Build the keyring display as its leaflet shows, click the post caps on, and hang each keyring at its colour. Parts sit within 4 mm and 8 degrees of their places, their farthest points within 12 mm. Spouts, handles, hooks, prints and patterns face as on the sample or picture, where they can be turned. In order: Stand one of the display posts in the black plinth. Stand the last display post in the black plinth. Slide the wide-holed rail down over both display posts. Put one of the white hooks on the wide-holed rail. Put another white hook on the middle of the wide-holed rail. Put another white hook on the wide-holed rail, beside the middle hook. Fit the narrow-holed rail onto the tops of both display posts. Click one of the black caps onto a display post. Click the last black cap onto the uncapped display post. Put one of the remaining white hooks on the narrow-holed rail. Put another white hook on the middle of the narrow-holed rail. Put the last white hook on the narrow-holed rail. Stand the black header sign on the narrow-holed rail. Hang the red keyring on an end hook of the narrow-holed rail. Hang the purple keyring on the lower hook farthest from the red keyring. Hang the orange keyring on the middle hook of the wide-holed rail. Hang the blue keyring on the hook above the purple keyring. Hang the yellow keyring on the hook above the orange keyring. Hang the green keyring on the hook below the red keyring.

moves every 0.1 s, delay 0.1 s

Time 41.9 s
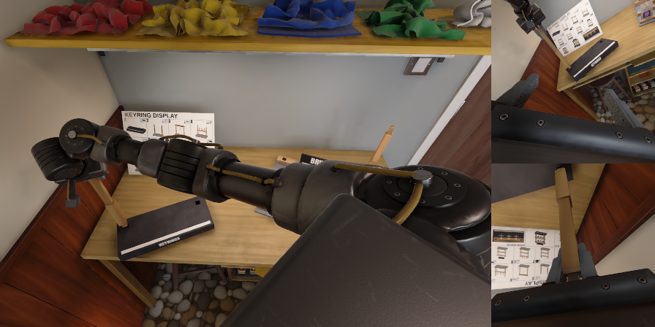C545 R387636370479585549408500462019e471586334 L424638261488530595571569487110e438626132 E455546

R501507499
hold
R500505500500500499500
hold
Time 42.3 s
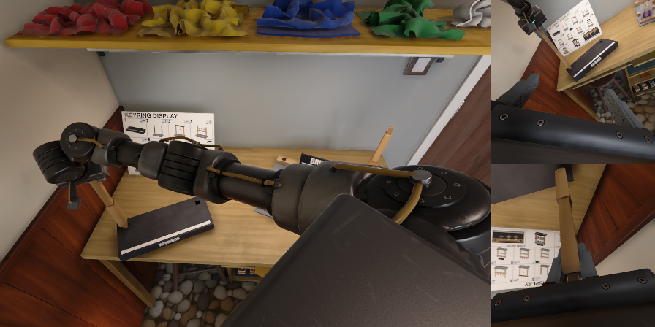C545 R387637370479584549408500461019e471586334 L424638261488530595571570487110e437626132 E455546

hold
hold
R501510502
R501515502
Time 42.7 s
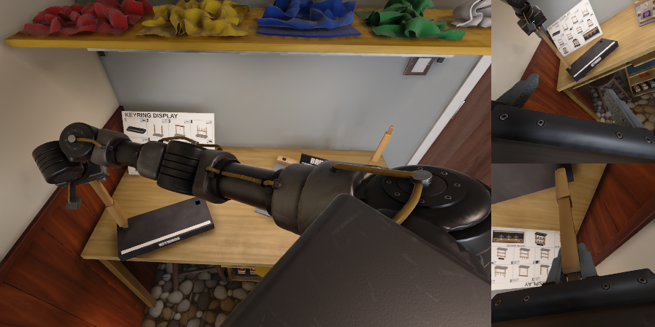C545 R387637370480585549408500462019e470586334 L424638261488530595571570487110e438626132 E455546

R500520502
R500523502
R500526504
R500526504
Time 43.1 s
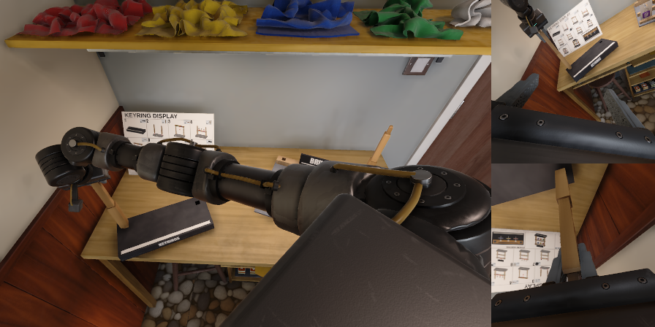C545 R386640371480585549408500462019e469586334 L423638262488530595571570487110e437626133 E455546

R500525504
R501527503
R501528504
hold
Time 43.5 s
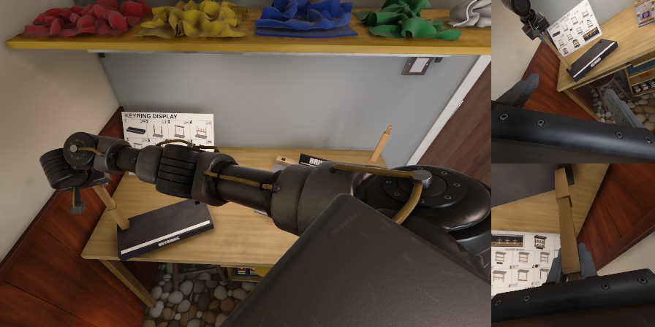C545 R385643372479584549408500462019e468586334 L423638262487529595570570488110e436626134 E455546

hold
hold
R500528504
hold
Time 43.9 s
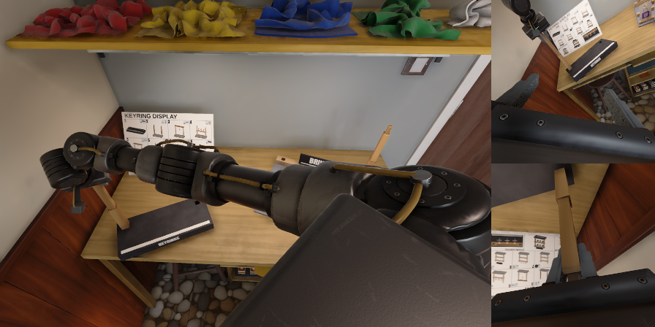C545 R385643372479584549408500461019e468586334 L423638262487529595570570488110e436626134 E455546

hold
R501528504
hold
hold
hold
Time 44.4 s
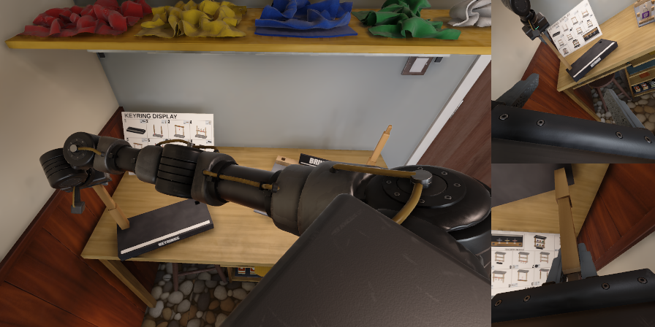C545 R385643372479584549408500461019e468586334 L423638262487529595570570488110e436626134 E455546

R501521503
R501515502
R501508501
R501503500500500499522
R501502500
